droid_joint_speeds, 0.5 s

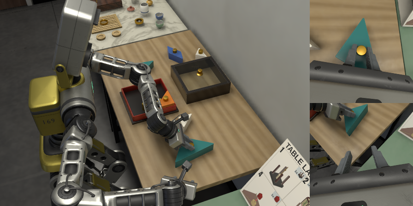R joints 49 106 -58 103 -38 63 -76, 366 -409 157, 35 61 -71, 87 -50 0, 51. L joints 75 -17 -91 75 -145 87 86, 461 -187 61, 64 -8 -77, -12 -99 0, 24. Torso joints 347. Base. Camera 170 -1044 1192, 13 70 -70, 98 -22 -4

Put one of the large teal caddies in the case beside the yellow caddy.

[0.00, 0.00, 0.00, 0.00, 0.00, 0.00, 0.00, 0.54, 0.24, 0.39, 0.28, 0.67, 0.28, 0.15, -0.29, 0.91, 0.000, 0.000, 0.000, 0.000]
